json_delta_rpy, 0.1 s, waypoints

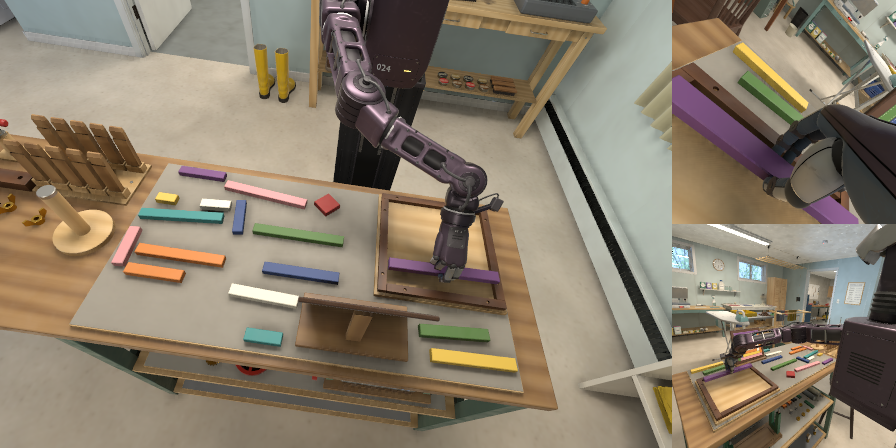R 597 149 63, 0 1 -100, 100 -2 0, 18, tips 13 24 104, 21 55 106, 6 55 105, -8 36 47, -18 35 43. Base. Camera 957 -102 665, -59 1 -81, -11 99 9

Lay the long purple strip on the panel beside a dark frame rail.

{"arm": {"position": {"x": -3.0, "y": 1.0, "z": -3.5}, "grip": 0.05, "thumb": {"thumb_x": 1.9, "thumb_y": 18.2, "thumb_z": -6.5}, "index": {"index_x": -1.5, "index_y": -9.9, "index_z": -3.0}, "middle": {"middle_x": -0.5, "middle_y": -9.0, "middle_z": -3.1}, "ring": {"ring_x": -0.4, "ring_y": -1.5, "ring_z": 0.5}, "little": {"little_x": 0.3, "little_y": 0.0, "little_z": 0.1}}, "base": {"forward": 0.1, "left": 0.0, "turn_left": 0.0}}
